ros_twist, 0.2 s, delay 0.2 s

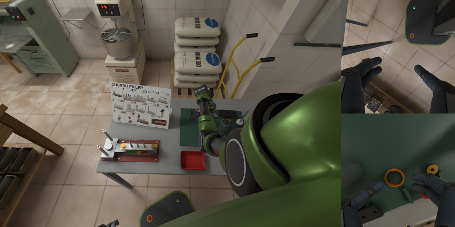R 477 -521 886, -3 3 -100, 82 57 0, 53, tips 0 -36 133, 12 34 134, -12 34 134. L 139 215 893, 27 -2 -96, -96 7 -27, 70, tips 0 44 145, 12 -43 147, -12 -43 147. Base. Head -28 54. Camera 96 -36 1731, 51 -27 -81, -47 -88 0

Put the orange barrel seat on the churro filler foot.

right_twist: {linear: {x: -0.002, y: 0.000, z: -0.004}, angular: {x: 0.00, y: 0.00, z: 0.00}}
right_gripper: {position: 0.053}
right_thumb: {thumb_x: 0.000, thumb_y: 0.000, thumb_z: 0.000}
right_index: {index_x: 0.000, index_y: 0.000, index_z: 0.000}
right_middle: {middle_x: 0.000, middle_y: 0.000, middle_z: 0.000}
left_twist: {linear: {x: 0.000, y: 0.000, z: 0.000}, angular: {x: 0.00, y: 0.00, z: 0.00}}
left_gripper: {position: 0.070}
left_thumb: {thumb_x: 0.000, thumb_y: 0.000, thumb_z: 0.000}
left_index: {index_x: 0.000, index_y: 0.000, index_z: 0.000}
left_middle: {middle_x: 0.000, middle_y: 0.000, middle_z: 0.000}
cmd_vel: {linear: {x: 0.000, y: 0.000}, angular: {z: 0.00}}
head: {pan: 0.00, tilt: 0.00}
